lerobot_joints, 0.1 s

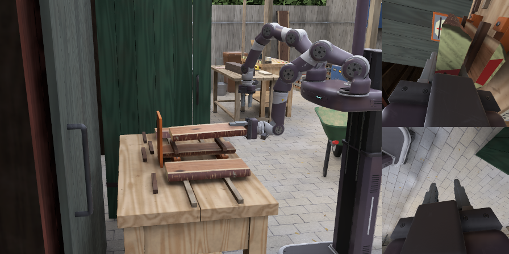R joints 56 46 20 86 0 29 -99, 308 -548 140, -1 0 -100, 70 -72 -1, 36. L joints -37 65 51 60 37 -88 -93, 546 -5 144, 100 1 2, 2 1 -100, 36. Torso joints 900. Base. Camera 1005 1684 630, -15 -95 -26, -99 15 0
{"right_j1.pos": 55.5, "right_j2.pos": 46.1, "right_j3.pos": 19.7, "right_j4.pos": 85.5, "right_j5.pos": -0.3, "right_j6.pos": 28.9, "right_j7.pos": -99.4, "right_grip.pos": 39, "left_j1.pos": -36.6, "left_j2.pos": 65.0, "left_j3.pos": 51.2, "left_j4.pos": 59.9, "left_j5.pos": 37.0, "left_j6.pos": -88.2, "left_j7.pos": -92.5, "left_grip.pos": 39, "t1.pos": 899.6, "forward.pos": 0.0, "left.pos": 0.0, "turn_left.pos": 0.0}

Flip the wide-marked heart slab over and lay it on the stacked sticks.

{"right_j1.pos": 55.6, "right_j2.pos": 46.1, "right_j3.pos": 19.7, "right_j4.pos": 85.6, "right_j5.pos": -0.3, "right_j6.pos": 28.8, "right_j7.pos": -99.5, "right_grip.pos": 39, "left_j1.pos": -36.5, "left_j2.pos": 67.2, "left_j3.pos": 50.8, "left_j4.pos": 57.6, "left_j5.pos": 36.8, "left_j6.pos": -91.3, "left_j7.pos": -92.3, "left_grip.pos": 0, "t1.pos": 900.0, "forward.pos": 0.1, "left.pos": 0.0, "turn_left.pos": 0.0}
